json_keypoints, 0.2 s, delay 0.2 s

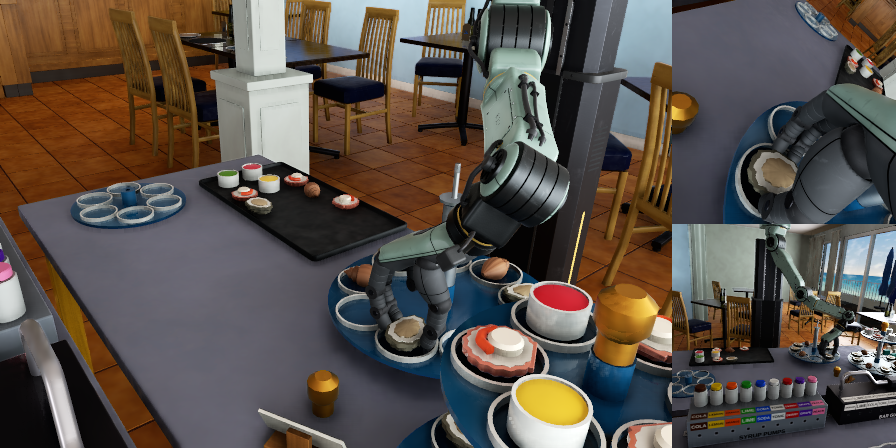R 545 275 77, 0 0 -100, 9 -100 0, 46, tips 20 21 148, 31 85 150, 8 86 149, -13 51 67. Base. Camera 996 720 517, -54 -73 -43, -80 59 1
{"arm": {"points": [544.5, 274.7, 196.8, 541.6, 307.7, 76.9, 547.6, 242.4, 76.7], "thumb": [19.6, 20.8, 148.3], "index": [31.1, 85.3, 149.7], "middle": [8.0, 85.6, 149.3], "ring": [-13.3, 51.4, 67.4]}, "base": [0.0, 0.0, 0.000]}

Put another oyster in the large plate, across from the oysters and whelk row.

{"arm": {"points": [544.6, 274.9, 195.6, 541.5, 308.7, 75.7, 547.7, 241.6, 75.6], "thumb": [19.6, 19.7, 148.3], "index": [30.9, 86.3, 149.7], "middle": [8.0, 86.5, 149.3], "ring": [-13.3, 50.6, 67.9]}, "base": [-0.1, 0.0, 0.000]}
